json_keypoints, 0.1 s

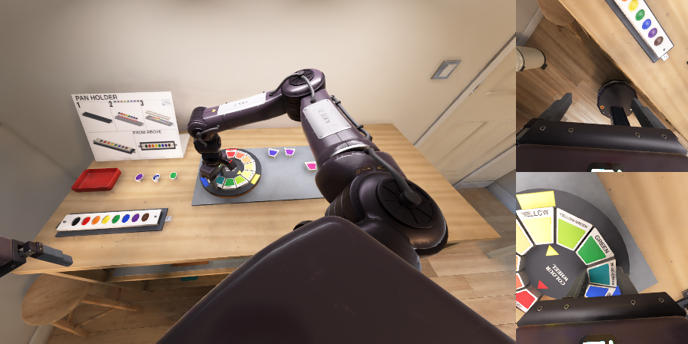R 532 -236 49, 0 0 -100, -34 94 0, 49. L 455 236 227, 0 0 -100, 0 -100 0, 110. Base. Head -44 50. Camera 112 -53 623, 46 -45 -77, -69 -72 0
{"right": {"points": [531.6, -236.5, 168.8, 543.8, -268.8, 48.8, 520.2, -204.0, 48.7]}, "left": {"points": [454.8, 235.8, 347.0, 454.6, 170.8, 227.0, 454.6, 300.8, 227.0]}, "base": [0.0, 0.0, 0.000], "head": [-0.767, 0.874]}

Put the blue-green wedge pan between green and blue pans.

{"right": {"points": [531.4, -236.4, 164.7, 541.5, -262.7, 44.7, 522.3, -210.0, 44.7]}, "left": {"points": [454.7, 235.7, 347.1, 454.4, 170.7, 227.1, 454.4, 300.7, 227.1]}, "head": [-0.765, 0.874]}
